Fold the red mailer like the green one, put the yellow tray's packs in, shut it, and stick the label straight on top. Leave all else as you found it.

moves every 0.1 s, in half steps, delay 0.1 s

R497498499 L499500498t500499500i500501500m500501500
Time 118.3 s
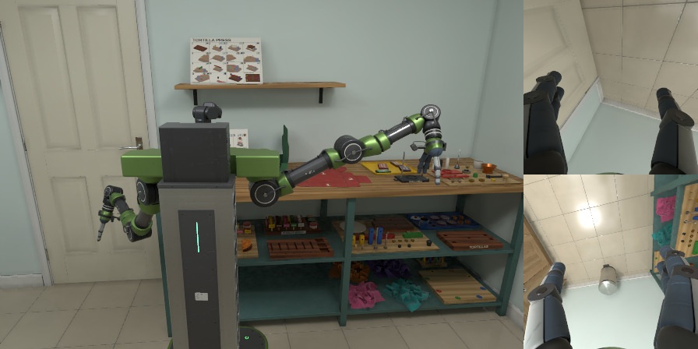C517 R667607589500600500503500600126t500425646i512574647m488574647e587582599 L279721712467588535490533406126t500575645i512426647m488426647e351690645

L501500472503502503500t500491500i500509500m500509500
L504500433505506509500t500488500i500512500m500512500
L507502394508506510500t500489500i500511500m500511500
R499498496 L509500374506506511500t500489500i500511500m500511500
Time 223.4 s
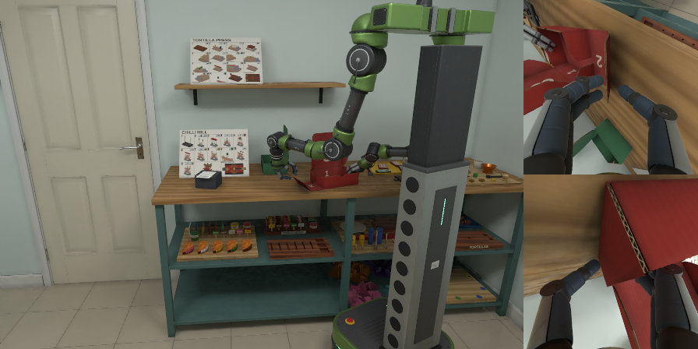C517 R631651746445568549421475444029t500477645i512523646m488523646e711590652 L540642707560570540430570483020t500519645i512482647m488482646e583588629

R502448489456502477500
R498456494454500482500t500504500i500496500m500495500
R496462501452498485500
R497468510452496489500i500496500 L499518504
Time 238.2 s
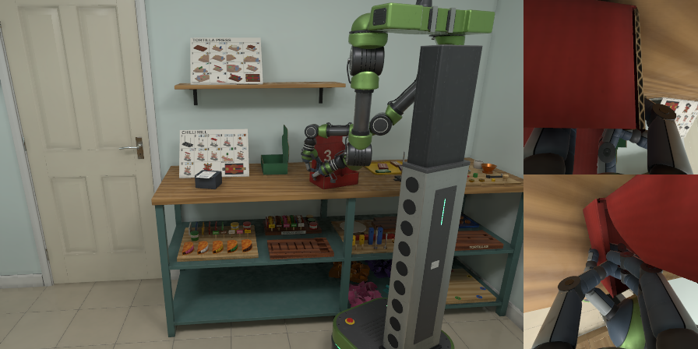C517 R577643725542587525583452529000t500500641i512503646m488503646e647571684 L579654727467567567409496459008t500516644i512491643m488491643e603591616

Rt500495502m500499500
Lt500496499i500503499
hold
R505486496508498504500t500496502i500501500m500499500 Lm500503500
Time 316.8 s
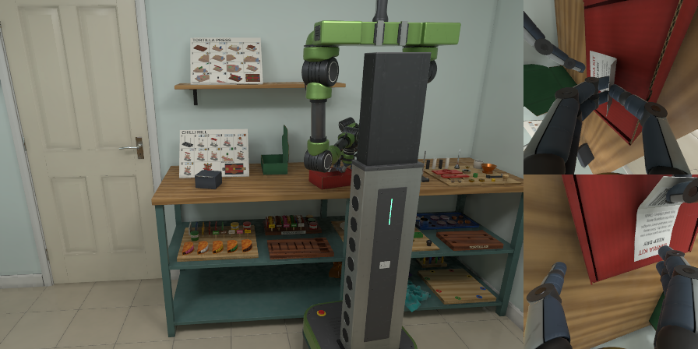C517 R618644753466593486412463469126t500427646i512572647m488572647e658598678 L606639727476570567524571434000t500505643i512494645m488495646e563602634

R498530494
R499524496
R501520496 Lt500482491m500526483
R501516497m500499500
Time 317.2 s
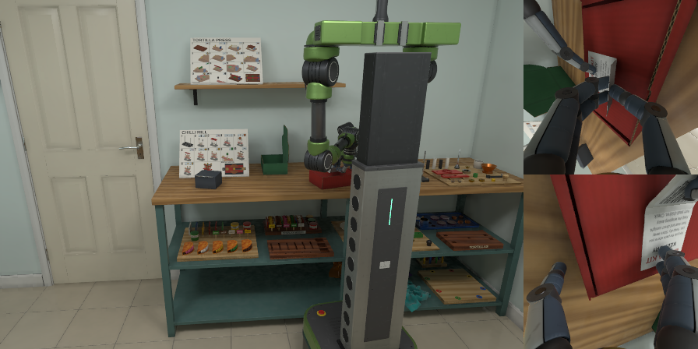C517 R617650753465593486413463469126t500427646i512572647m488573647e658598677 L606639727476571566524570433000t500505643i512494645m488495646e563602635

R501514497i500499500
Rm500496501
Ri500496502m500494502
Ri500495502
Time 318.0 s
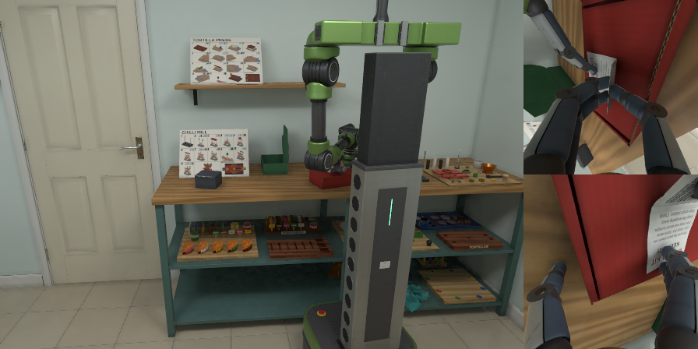C517 R617651753463592485413460469126t500427646i512575645m488576645e659599677 L606639727476571566524570433000t500505643i512494645m488495646e563602635

Ri500493503m500490504 Lt500495498i500507497m500507497
Ri500493503m500489504 Lt500501500i500499500m500499500
Lt500502500i500498500m500498500
Ri500492503m500488504 Lt500503500i500497500m500497500
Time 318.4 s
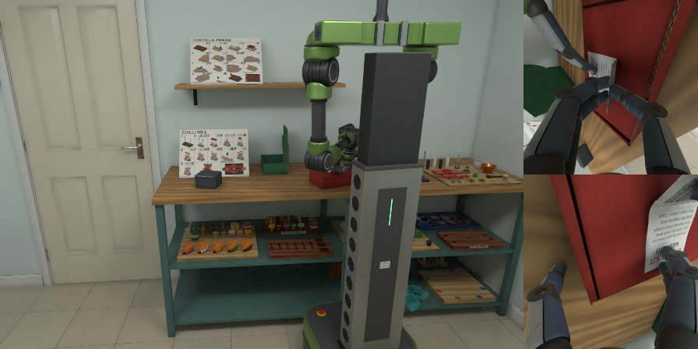C517 R617651753463592485414460469126t500427646i512574646m488575645e659599677 L606639727476571566524570433000t500506643i512493646m488494646e563602635

Lt500505500i500496499m500496499
Ri500492503m500487504 Lt500511501i500491500m500490500
Ri500491503 Lt500514502
Lt500514503i500494501
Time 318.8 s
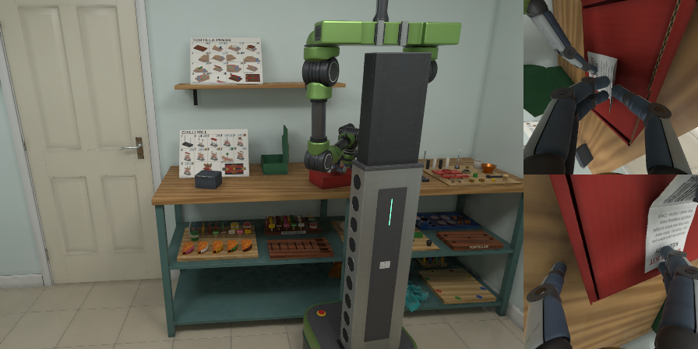C517 R617651753463592485414460469126t500427646i512573646m488574645e659599677 L606639727477571566524570433005t500511643i512489645m488489646e563602635

Rm500487504 Lt500511502i500497501
Rm500486505 L499500498t500508502
R501512497 L502500489t500504501
R501514497i500491503 L508500474t500501501i500499500
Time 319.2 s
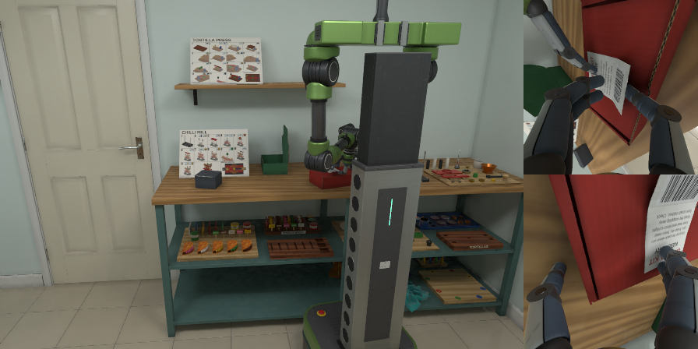C517 R617651753463592486414460469126t500427646i512573646m488574646e658599677 L606639727477571566524570433026t500525646i512483646m488483646e563602635

Rm500485505 L513500459t500499500
Ri500490504 L518498447t500499500
Rm500483505 L526496428
Ri500488504 L527488412497502499500t500505499i500495500m500494500
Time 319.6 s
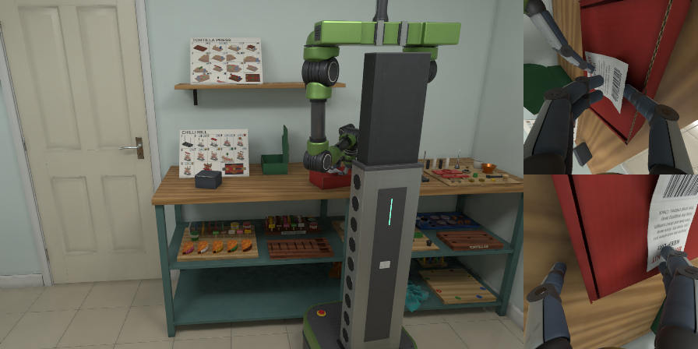C517 R617651752462591484414459468126t500427646i512575646m488575646e659599677 L607640724476570567524571434024t500523647i512482646m488483646e562602633

Rm500482505 L511466416496508499500t500511499i500486500m500486500
R500512500i500488504m500482505 L485444427493514498500t500515499i500481500m500480500
Ri500488504m500482505 L445434439495528498500
L409436447497540499500
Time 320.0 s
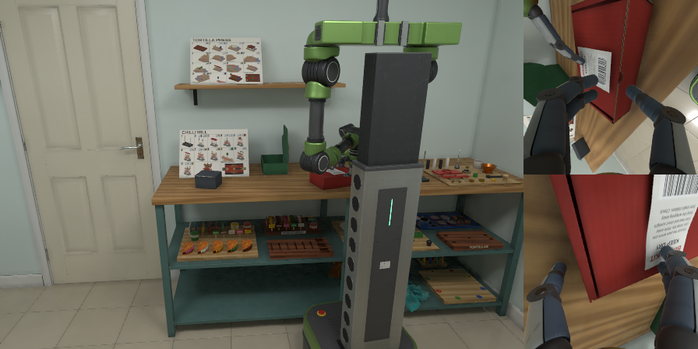C517 R617651752462591485414459469126t500427646i512573646m488574646e659599677 L610635710479572566522570432045t500533646i512471647m488471647e557602628

Ri500487504m500481506 L384442452500548500500i500496500
L381446457503548501500
L410460468503536501500
Ri500487504m500480505
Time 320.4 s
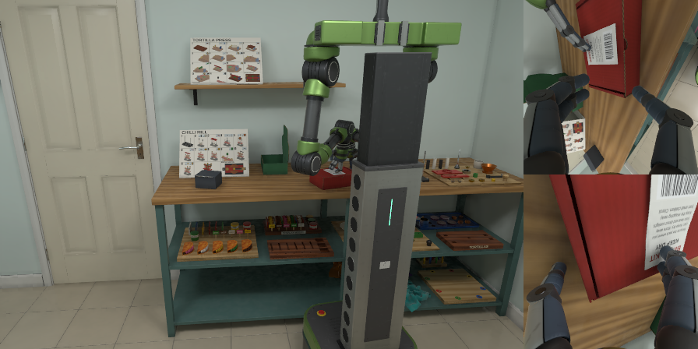C517 R617651752462591485414459469126t500427646i512573646m488574646e659599677 L595626703495572569507569428060t500539645i512463647m488462646e546599613

hold
hold
hold
hold
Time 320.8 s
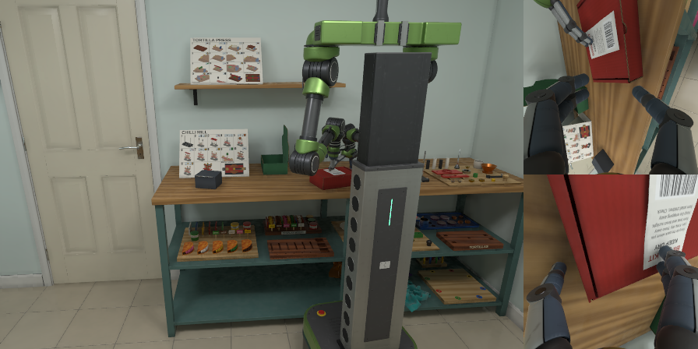C517 R617651752462591485414459469126t500427646i512572646m488573646e659599677 L589623700501572570500570428060t500539645i512462647m488462646e544597605

Rm500480505 L500500500
hold
L501500502
hold
Ri500487504
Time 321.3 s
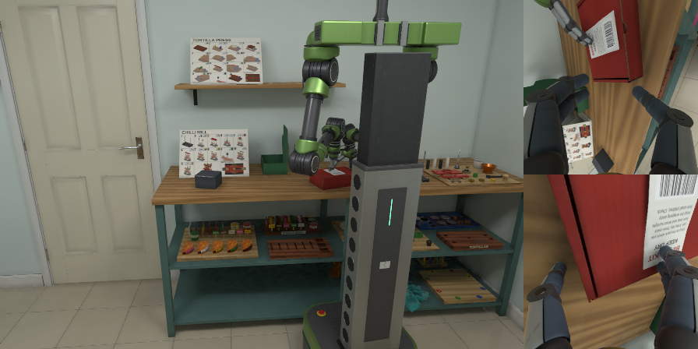C517 R617651752462591485414459469126t500427646i512572647m488573646e659599677 L589623700501572570500570428060t500539645i512462647m488462646e544597605

Rm500480505
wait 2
R502496493501502491500
R502478482501500491500
R507470466m500480505
R515470452
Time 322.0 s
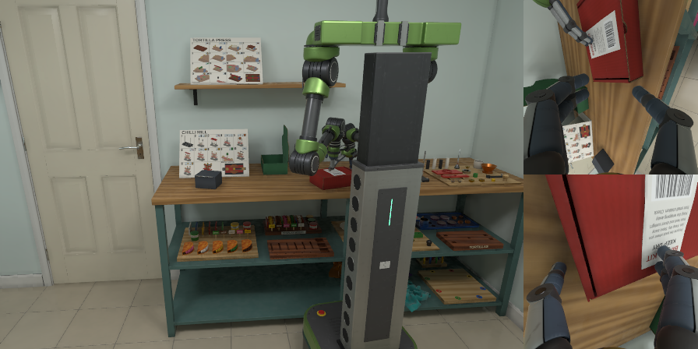C517 R617650752462591485414460469124t500427646i512568648m488568648e659599677 L589623700501572570500570428060t500539645i512462647m488462646e544597606

R520482442i500498501m500492502
R521496440i500508497m500499500
R516510454i500511496m500508498
R510520473i500510497m500515497
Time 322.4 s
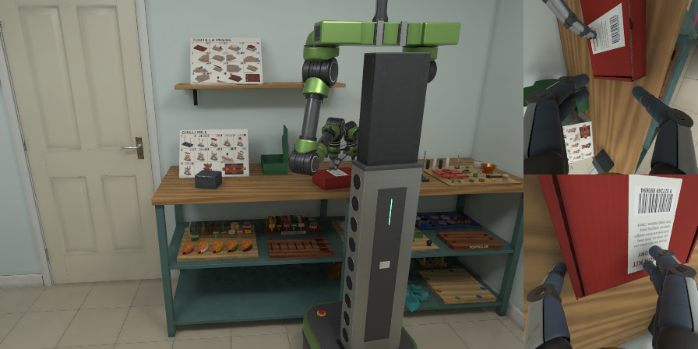C517 R619647744465593485413462469114t500427646i512562650m488555651e661601670 L589623701501572570500570428060t500539645i512462647m488462646e544597606

R503526490m500515496 L500502500
R501528497
R501522497m500506498
R501512497m500503499
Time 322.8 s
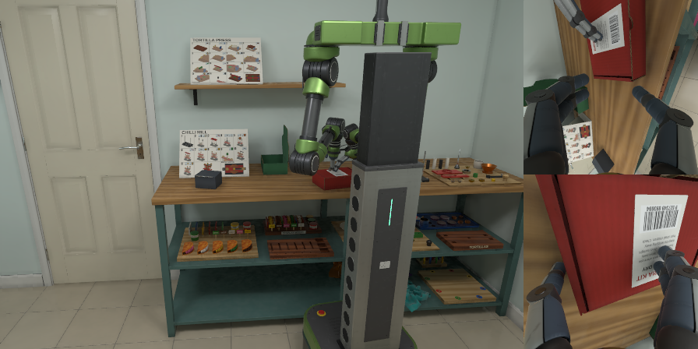C517 R620650741465593485413462469126t500427646i512572647m488571647e663601667 L589623701501572570500570428060t500539645i512462647m488462646e544597606

R501496496i500499500
R500480494m500499500
R505460479i500497501m500498501
R511450464m500498501
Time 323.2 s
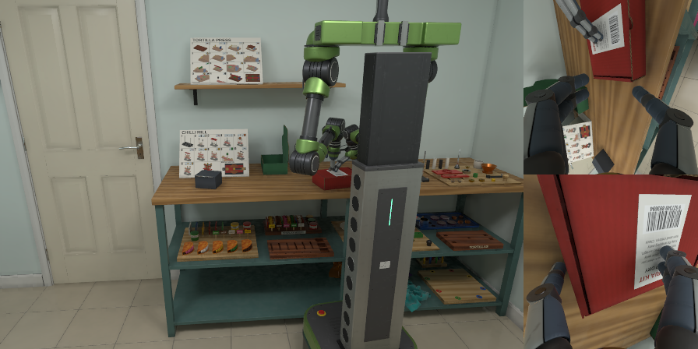C517 R620650741464592485413461469126t500427646i512573646m488574646e663601667 L589623701501572569500569428060t500539645i512462647m488462646e544597606

R518464449i500499500
R521490444
R516520456i500501500
R510538473
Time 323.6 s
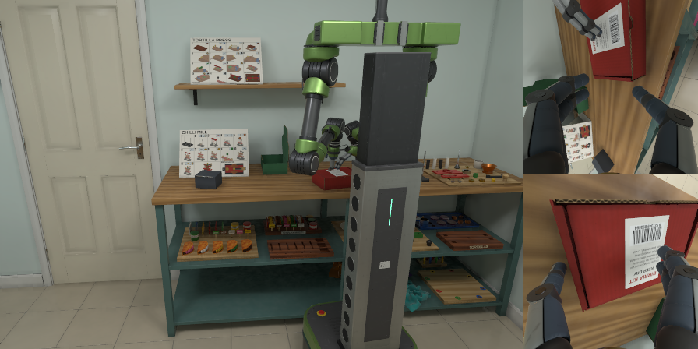C517 R622645735465593486413462469126t500427646i512571647m488572647e665602662 L589623701501572570500570428060t500539645i512462647m488462646e544597606

R503542490
R501538496
R499526498
R502506499t500498500i500502500m500502500
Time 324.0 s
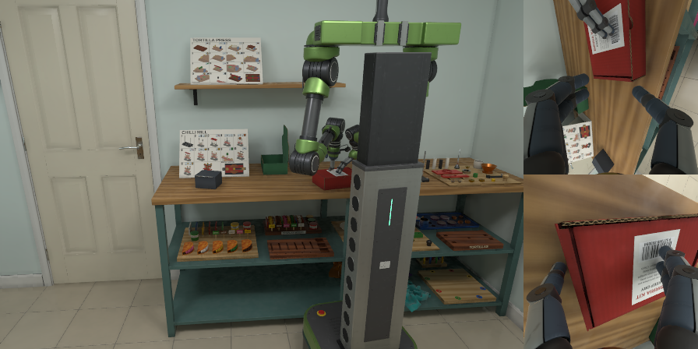C517 R623650732465593485413462469126t500427646i512572647m488572647e667602659 L589623701501572570500570428060t500539645i512462647m488462646e544597606

R505466502
R509426514m500499501
R522398539504500499500
R537394563504498501500
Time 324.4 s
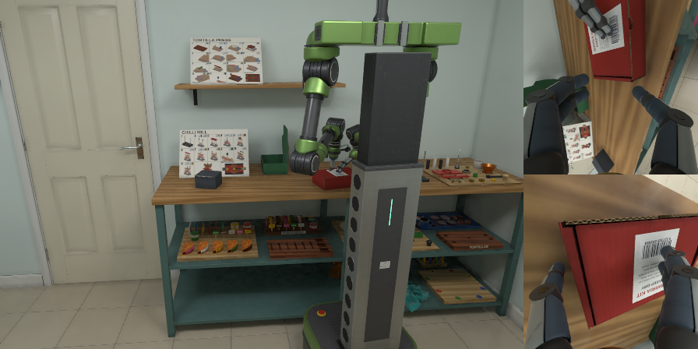C517 R624647733465592485413462469126t500425646i512575647m488575646e667602659 L589623701501572570500570428060t500539645i512462647m488462646e544597606

R550400582509498501500
R554410587511496500500
R542436566
R526462538506498500500
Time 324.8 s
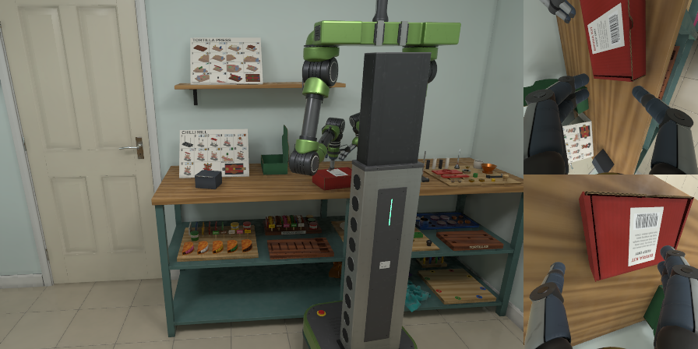C517 R630632744464593488414463466126t500425646i512575647m488574647e664601668 L589623701501572570500570428060t500539645i512462647m488462646e544597606

hold
hold
hold
hold
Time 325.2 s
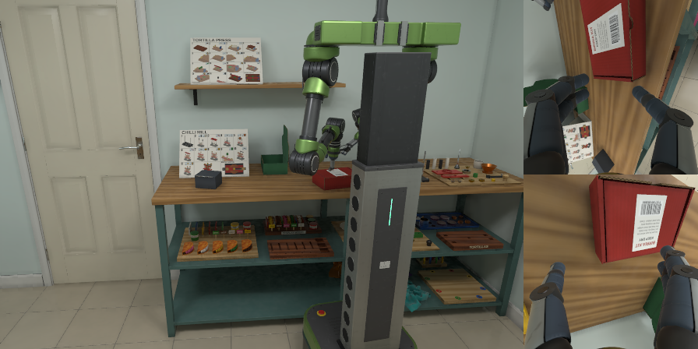C517 R633627749464593490414463465126t500425646i512575647m488574647e663600672 L589623701501572570500570428060t500539645i512462647m488462646e544597606

R486522460497504499500t500502500i500499500m500499500
R473546423496508499500t500505501i500496501m500496501
R463568388493510498500t500502500i500498500m500498500
R462578380491512499500t500504501i500496501m500496501
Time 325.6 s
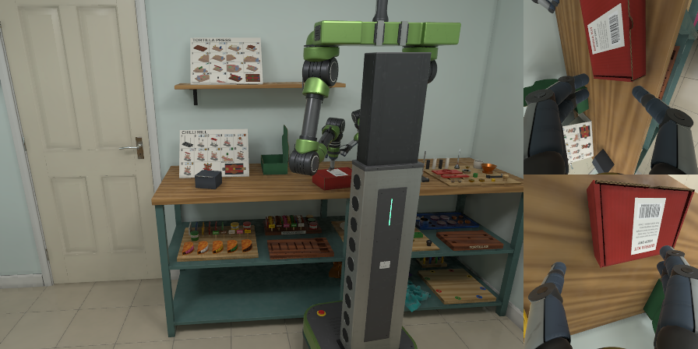C517 R632630745465593490413463466126t500427646i512573647m488573647e664601668 L589623701501572569500569428060t500539645i512462647m488462646e544597606

R469586401491510499500t500498499i500501499m500501499
R481592433i500501499
R489578463496504499500
R497560484
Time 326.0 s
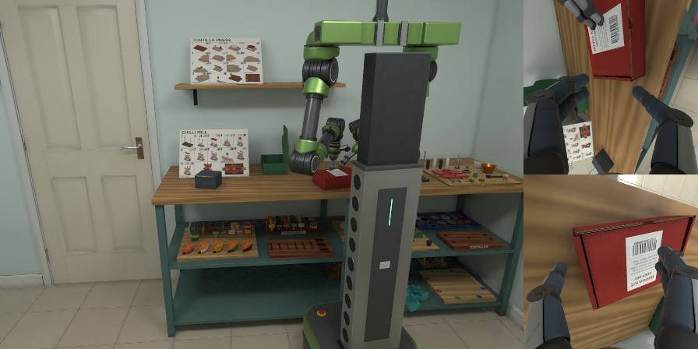C517 R627642729465593488411463473126t500428646i512571647m488572647e668602656 L589623700501572570500570428060t500539645i512462647m488462646e544597606

R498540494
R501532497
R501520497
R501510497m500499501
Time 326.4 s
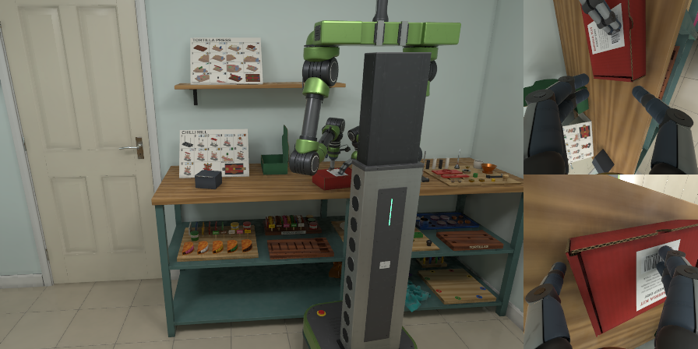C517 R626651727465593488411463474126t500427646i512572646m488573646e669602654 L589623701501572569500569428060t500539645i512462647m488462646e544597606

R499496498500500500500i500498501m500497502
R499482496m500496502
R499464496i500497502m500495502
R500446500t500498500i500500501m500498502
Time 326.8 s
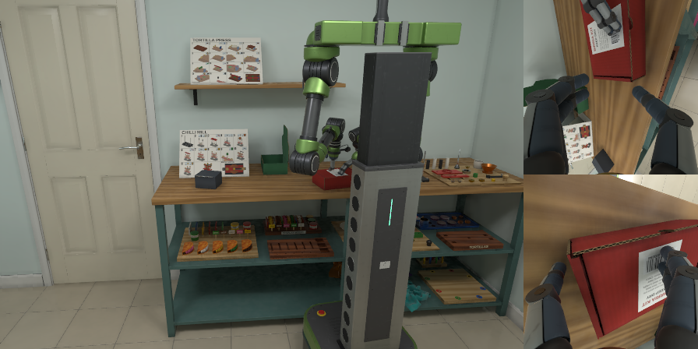C517 R626651727464592488411462474126t500427646i512573646m488574646e670602653 L589623701501572570500570428060t500539645i512462647m488462646e544597606

R508418506509498501500m500501500
R522398515514496504500i500502500 L501498497
R545392533518494504500m500502499
R567398551518494502500
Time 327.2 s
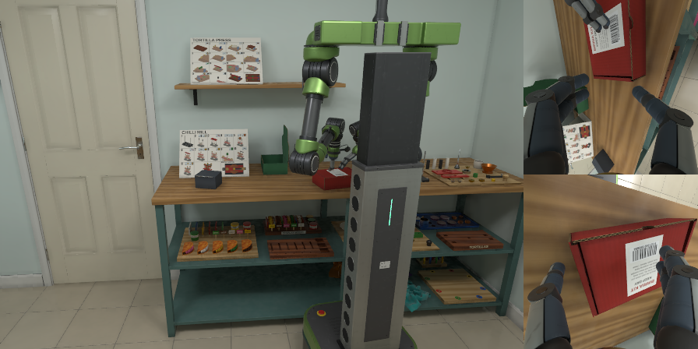C517 R627640728464593490412462472126t500425646i512574647m488573647e669602654 L589623701501572570500570428060t500539645i512462647m488462646e544597606

R583408566518494498500m500501500
R585416568516494497500
R565440552511496496500
hold
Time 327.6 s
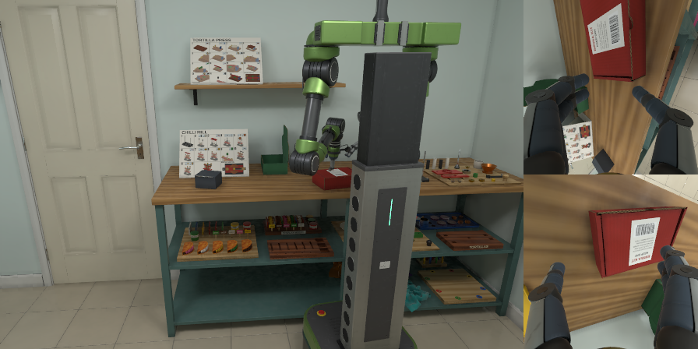C517 R638625737463593498413465466126t500425646i512574647m488574647e668602658 L589623701501572570500570428060t500539645i512462647m488462646e544597606

R516486509
hold
hold
hold
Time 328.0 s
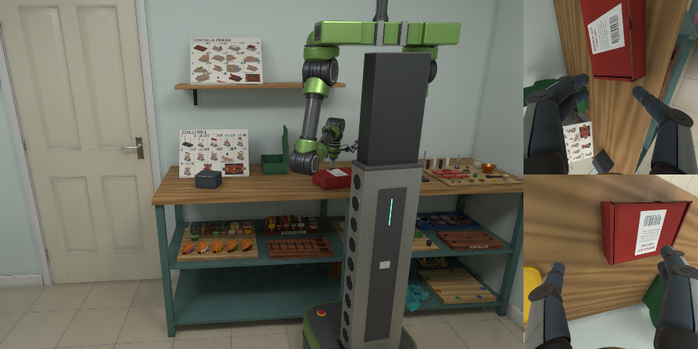C517 R643621741464593500413467464126t500425646i512574647m488574647e667602661 L589623701501572570500570428060t500539645i512462647m488462646e544597606

hold
hold
hold
hold
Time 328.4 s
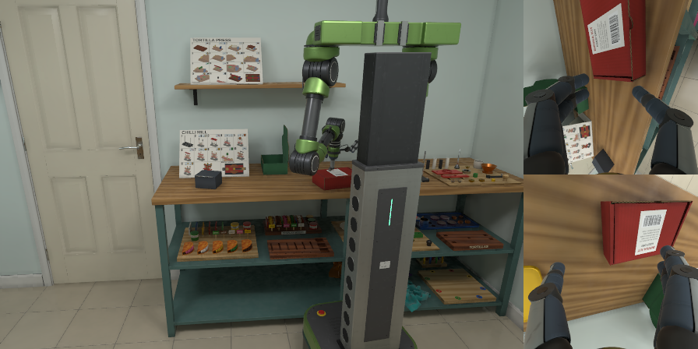C517 R643621741464593500413467464126t500425646i512574647m488574647e667602661 L589623701501572569500570428060t500539645i512462647m488462646e544597606

hold
hold
hold
hold
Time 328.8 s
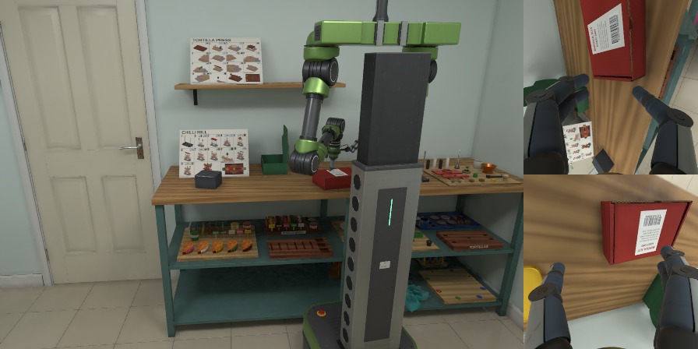C517 R643621741464593500413467464126t500425646i512574647m488574647e667602661 L589623701501572570500570428060t500539645i512462647m488462646e544597606

done
